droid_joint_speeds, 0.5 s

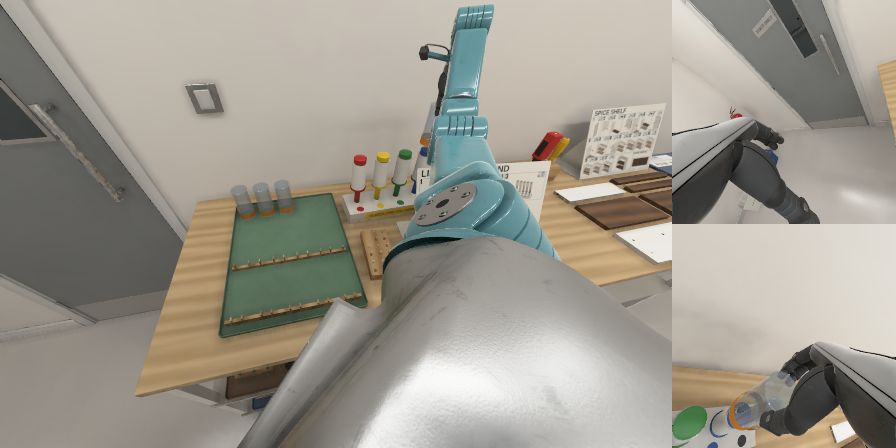R joints 44 73 42 51 1 -91 8, 197 -864 375, 0 0 -100, 12 -99 0, 50, tips 16 13 124, 22 79 126, 4 78 125. L joints 104 56 -50 98 78 -109 35, 459 334 529, 0 0 -100, -100 0 0, 96, tips 15 12 123, 21 -106 124, 4 -106 125. Torso joints 421. Base. Head -58 46. Camera 78 -69 619, 37 -59 -72, -85 -53 0

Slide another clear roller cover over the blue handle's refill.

[-0.16, -0.12, 0.26, 0.07, -0.10, 0.05, -0.05, 0.63, 0.000, 0.000, 0.000, 0.000, 0.000, 0.000, 0.000, 0.000, 0.000, 0.00, 0.00, 0.00, 0.00, 0.00, 0.00, 0.00, 0.00, 0.000, 0.000, 0.000, 0.000, 0.000, 0.000, 0.000, 0.000, 0.000, 0.000, 0.000, 0.000, 0.000, 0.00, 0.00]
